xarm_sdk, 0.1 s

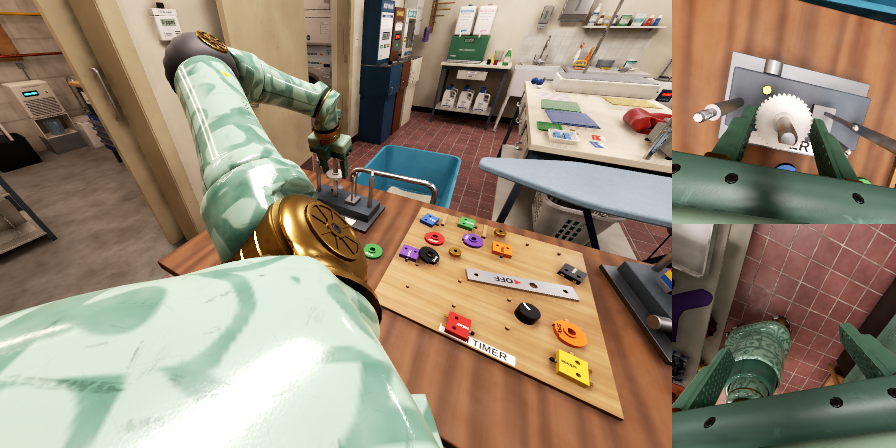R 444 -281 175, 0 0 -100, 0 -100 0, 110. L 175 768 132, 18 24 -95, 79 -61 -1, 56. Base. Head 83 38. Camera 96 85 476, 9 78 -62, 99 -12 0
right.set_servo_cartesian([444.1, -281.1, 174.8, -180.0, 0.0, 0.0])
right.set_gripper_position(850)
left.set_servo_cartesian([174.9, 767.9, 132.2, -179.4, -17.4, 52.0])
left.set_gripper_position(433)
base.move(0.0, 0.0, 0.0)
head.move(83.2, 38.4)

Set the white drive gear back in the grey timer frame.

right.set_servo_cartesian([444.4, -281.0, 174.7, -180.0, 0.0, 0.0])
left.set_servo_cartesian([174.2, 767.4, 99.5, -179.7, -25.1, 51.8])
left.set_gripper_position(400)
base.move(-0.1, 0.0, 0.0)
head.move(83.1, 38.4)
